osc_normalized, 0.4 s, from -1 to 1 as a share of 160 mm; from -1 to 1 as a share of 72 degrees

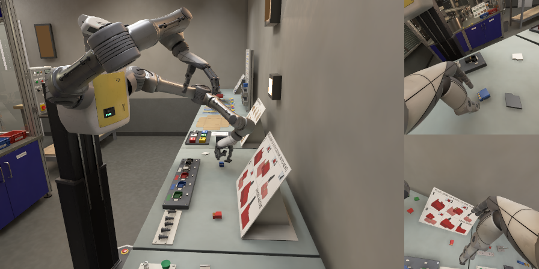R 541 -23 1334, 0 0 -100, 100 0 0, 104, tips 9 -10 133, 25 112 135, 7 113 135, -11 113 131. L 533 353 910, -8 20 -98, 94 35 0, 22, tips 14 -24 134, 17 -78 135, 7 -47 80, -11 -43 71. Base. Camera 878 -979 1475, -31 90 -30, 95 32 -3

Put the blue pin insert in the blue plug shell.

[-0.001, 0.002, 0.000, 0.000, 0.000, 0.000, -1.00, 0.000, 0.000, 0.000, 0.000, 0.000, 0.000, 0.000, 0.000, 0.000, 0.000, 0.000, 0.000, -0.086, 0.136, -0.204, 0.000, -0.006, 0.007, 0.57, 0.000, 0.000, 0.000, 0.000, 0.000, 0.000, 0.000, 0.000, 0.000, 0.000, 0.000, 0.000, 0.000, 0.000, 0.000]
